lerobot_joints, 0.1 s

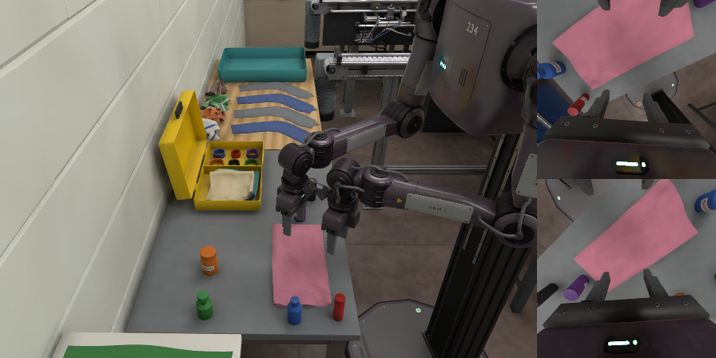R joints 9 -4 -23 82 -8 -92 -109, 463 -39 120, 0 0 -100, 64 77 0, 60. L joints -6 3 -31 100 -5 -93 -4, 363 44 120, 0 0 -100, -64 -77 0, 60. Torso joints 929. Base. Camera 619 825 905, -8 -81 -59, -99 11 -2
{"right_j1.pos": 9.1, "right_j2.pos": -4.3, "right_j3.pos": -23.2, "right_j4.pos": 81.8, "right_j5.pos": -7.6, "right_j6.pos": -91.9, "right_j7.pos": -108.9, "right_grip.pos": 55, "left_j1.pos": -6.1, "left_j2.pos": 3.3, "left_j3.pos": -30.6, "left_j4.pos": 100.3, "left_j5.pos": -4.9, "left_j6.pos": -93.4, "left_j7.pos": -4.3, "left_grip.pos": 54, "t1.pos": 928.5, "forward.pos": 0.0, "left.pos": 0.0, "turn_left.pos": 0.0}

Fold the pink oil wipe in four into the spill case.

{"right_j1.pos": 9.3, "right_j2.pos": -4.4, "right_j3.pos": -23.4, "right_j4.pos": 81.7, "right_j5.pos": -7.6, "right_j6.pos": -91.9, "right_j7.pos": -108.8, "right_grip.pos": 55, "left_j1.pos": -6.2, "left_j2.pos": 3.3, "left_j3.pos": -30.4, "left_j4.pos": 100.3, "left_j5.pos": -4.9, "left_j6.pos": -93.4, "left_j7.pos": -4.5, "left_grip.pos": 54, "t1.pos": 928.5, "forward.pos": 7.9, "left.pos": -44.5, "turn_left.pos": 5.8}
